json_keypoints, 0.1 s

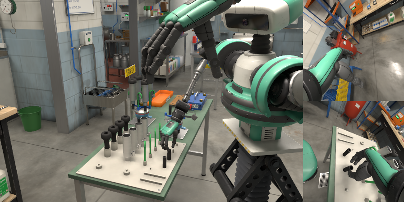R 252 -343 76, -2 0 -100, 84 55 -1, 28, tips 15 25 125, 24 68 126, 6 68 126, -10 40 66, -21 39 59. L 381 458 669, 0 1 -100, -100 0 0, 96, tips 15 12 123, 21 -106 124, 4 -106 125, -13 -107 122, -28 -104 102. Base. Camera 486 902 780, -11 -94 -34, -99 11 -1
{"right": {"points": [253.7, -342.6, 196.2, 231.7, -355.9, 76.6, 272.0, -329.6, 75.9], "thumb": [15.1, 25.4, 124.7], "index": [23.9, 68.4, 125.6], "middle": [5.9, 68.5, 125.6], "ring": [-9.6, 40.1, 65.7], "little": [-21.3, 38.6, 59.3]}, "left": {"points": [381.4, 457.6, 788.6, 323.3, 458.4, 668.7, 439.3, 458.2, 668.6], "thumb": [15.0, 12.0, 123.1], "index": [21.1, -105.7, 124.2], "middle": [4.0, -106.2, 125.3], "ring": [-12.6, -106.9, 121.5], "little": [-28.2, -104.4, 102.2]}, "base": [0.0, 0.0, 0.000]}

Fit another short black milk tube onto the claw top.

{"right": {"points": [257.4, -343.0, 182.0, 235.3, -356.4, 62.3, 275.6, -330.1, 61.6], "thumb": [15.3, 25.4, 124.7], "middle": [5.9, 68.6, 125.6], "ring": [-9.7, 40.0, 65.7], "little": [-20.7, 38.8, 58.7]}, "left": {"points": [382.0, 457.5, 788.5, 323.8, 458.2, 668.6, 439.8, 458.1, 668.4]}}
